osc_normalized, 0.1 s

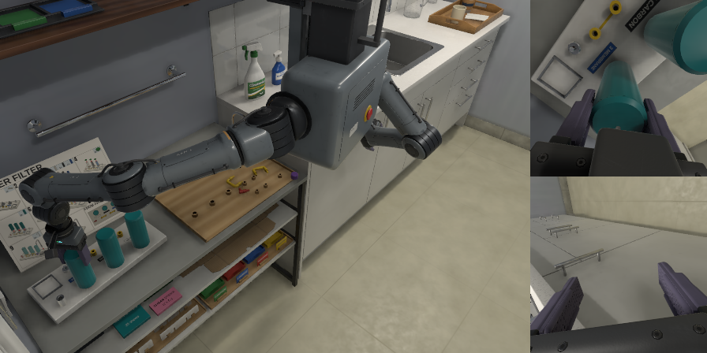R 19 -592 66, -4 -71 -70, -2 70 -71, 94. L 500 590 145, 0 -1 -100, -89 -45 0, 58. Base. Camera -387 925 1118, 41 -64 -65, -84 -54 0

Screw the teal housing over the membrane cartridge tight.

[0.000, 0.000, 0.000, 0.000, 0.000, 0.000, -1.00, 0.002, 0.001, -0.002, -0.001, 0.003, -0.323, -0.20, 0.000, 0.000, 0.000]
